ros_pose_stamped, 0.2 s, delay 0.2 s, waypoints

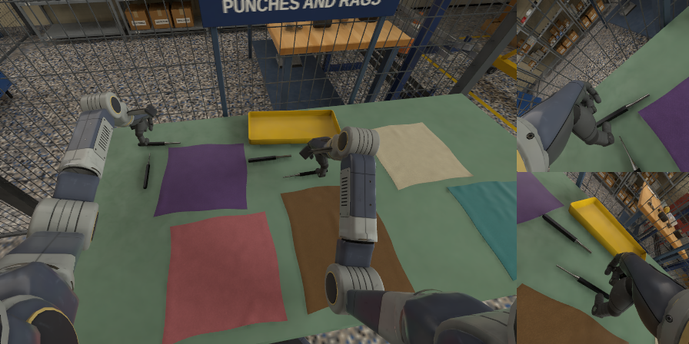R 570 -176 892, 0 0 -100, 98 20 -1, 26, tips 16 18 107, 16 75 107, 7 43 75, -10 40 66, -21 39 60. L 702 380 893, 0 0 -100, -100 -6 0, 27, tips 16 -17 108, 16 -74 108, 6 -43 74, -10 -40 66, -21 -39 60. Base. Head 0 52. Camera 110 1 1454, 61 0 -79, 0 -100 0
right_pose: {position: {x: 0.5695, y: -0.1764, z: 0.8920}, orientation: {x: -0.632, y: -0.775, z: 0.002, w: 0.001}}
right_gripper: {position: 0.0262}
right_thumb: {thumb_x: 0.0162, thumb_y: 0.0177, thumb_z: 0.1073}
right_index: {index_x: 0.0163, index_y: 0.0745, index_z: 0.1074}
right_middle: {middle_x: 0.0065, middle_y: 0.0434, middle_z: 0.0745}
right_ring: {ring_x: -0.0099, ring_y: 0.0400, ring_z: 0.0662}
right_little: {little_x: -0.0211, little_y: 0.0387, little_z: 0.0598}
left_pose: {position: {x: 0.7016, y: 0.3804, z: 0.8929}, orientation: {x: 0.727, y: -0.686, z: -0.001, w: 0.002}}
left_gripper: {position: 0.0273}
left_thumb: {thumb_x: 0.0162, thumb_y: -0.0167, thumb_z: 0.1077}
left_index: {index_x: 0.0163, index_y: -0.0745, index_z: 0.1079}
left_middle: {middle_x: 0.0060, middle_y: -0.0434, middle_z: 0.0742}
left_ring: {ring_x: -0.0096, ring_y: -0.0400, ring_z: 0.0661}
left_little: {little_x: -0.0212, little_y: -0.0388, little_z: 0.0598}
base: {forward: 0.0000, left: 0.0000, turn_left: 0.000}
head: {pan: -0.001, tilt: 0.909}

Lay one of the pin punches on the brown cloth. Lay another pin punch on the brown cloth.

right_pose: {position: {x: 0.5699, y: -0.1756, z: 0.8916}, orientation: {x: -0.635, y: -0.772, z: 0.002, w: 0.001}}
right_gripper: {position: 0.0175}
right_thumb: {thumb_x: 0.0167, thumb_y: 0.0227, thumb_z: 0.1061}
right_index: {index_x: 0.0170, index_y: 0.0670, index_z: 0.1077}
right_ring: {ring_x: -0.0100, ring_y: 0.0399, ring_z: 0.0662}
right_little: {little_x: -0.0208, little_y: 0.0387, little_z: 0.0598}
left_pose: {position: {x: 0.7016, y: 0.3804, z: 0.8928}, orientation: {x: 0.730, y: -0.683, z: 0.001, w: -0.004}}
left_gripper: {position: 0.0178}
left_thumb: {thumb_x: 0.0172, thumb_y: -0.0225, thumb_z: 0.1063}
left_index: {index_x: 0.0175, index_y: -0.0674, index_z: 0.1080}
left_middle: {middle_x: 0.0066, middle_y: -0.0437, middle_z: 0.0743}
left_ring: {ring_x: -0.0097, ring_y: -0.0400, ring_z: 0.0652}
left_little: {little_x: -0.0210, little_y: -0.0388, little_z: 0.0599}
base: {forward: -0.0002, left: 0.0002, turn_left: 0.000}
